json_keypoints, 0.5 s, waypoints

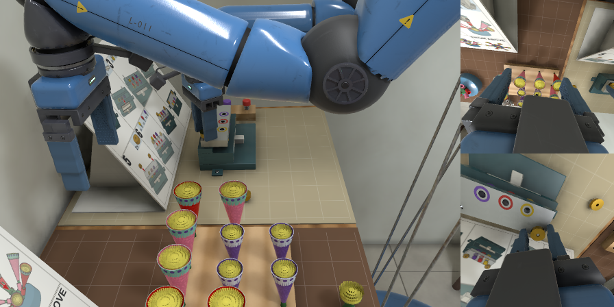R 521 -166 876, 0 0 -100, -58 81 0, 37. L 595 187 1040, 0 0 -100, 0 -100 0, 94. Base. Camera 343 629 1343, 13 -83 -55, -99 -12 -5
{"right": {"points": [520.7, -166.0, 995.6, 537.3, -189.3, 875.6, 504.1, -143.1, 875.5]}, "left": {"points": [595.5, 186.7, 1159.6, 595.4, 129.8, 1039.5, 595.4, 243.8, 1039.6]}, "base": [0.0, 0.0, 0.000]}

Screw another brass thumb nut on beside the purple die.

{"right": {"points": [512.3, -154.2, 1018.4, 535.4, -171.1, 898.4, 489.4, -137.7, 898.3]}, "left": {"points": [595.4, 187.0, 1159.5, 595.5, 130.0, 1039.5, 595.4, 244.0, 1039.5]}, "base": [0.1, 0.0, 0.000]}
